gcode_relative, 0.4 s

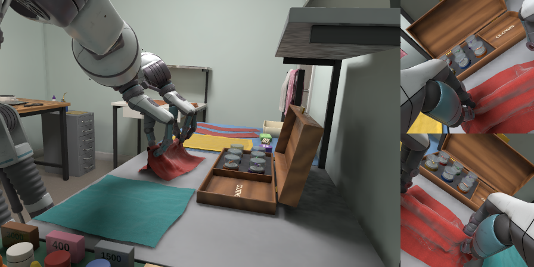R 491 -24 856, -2 1 -100, 99 -14 -2, 0, tips 22 49 154, 31 66 155, 5 61 155. L 545 157 857, -1 0 -100, -97 24 1, 0, tips 21 -48 154, 31 -64 155, 5 -61 154. Camera 648 -844 1096, -3 98 -22, 100 5 6

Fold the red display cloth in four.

T1 G91 G1 X0.0 Y-0.2 Z3.4
T2 G91 G1 X0.0 Y-0.3 Z3.9
